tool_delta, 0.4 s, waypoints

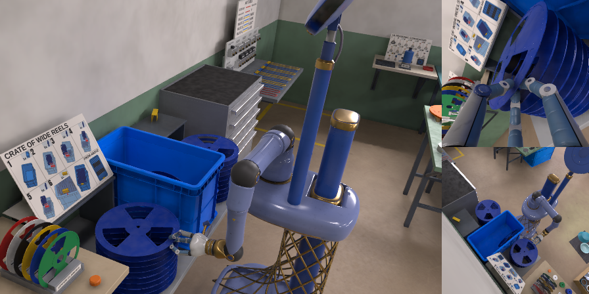R -83 1064 1190, -91 20 36, 18 98 -8, 8, tips 0 -11 147, 11 6 147, -11 6 147. Base. Camera 1293, 5 47 88, 100 -10 0

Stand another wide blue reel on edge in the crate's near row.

R500500502500500500492t500498500i493496500m507496500 B500500500
